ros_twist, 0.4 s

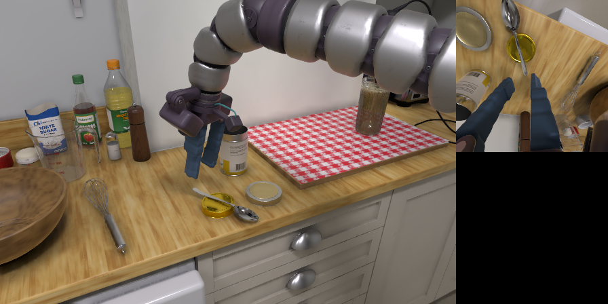R 781 -208 91, 22 -3 -98, 28 96 4, 45. Camera 467 406 493, 31 -83 -46, -94 -34 -1

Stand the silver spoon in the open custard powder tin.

twist: {linear: {x: -0.001, y: -0.007, z: -0.060}, angular: {x: 0.00, y: 0.00, z: 0.00}}
gripper: {position: 0.040}
